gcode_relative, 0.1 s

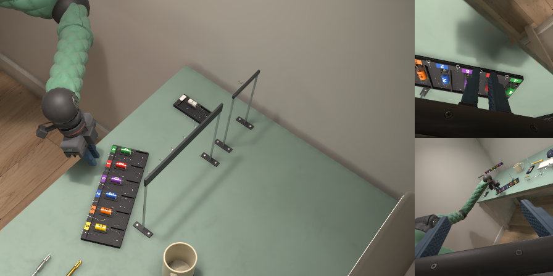R 552 -110 398, -6 100 -7, 90 2 -43, 110. L 493 816 53, 9 36 -93, -97 25 0, 14. Camera 1510 916 1555, -59 11 -80, 4 99 11

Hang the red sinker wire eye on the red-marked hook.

T2 G91 G1 X-0.9 Y-0.3 Z-3.4 A-0.2 B-0.2 C0.3 S14.3
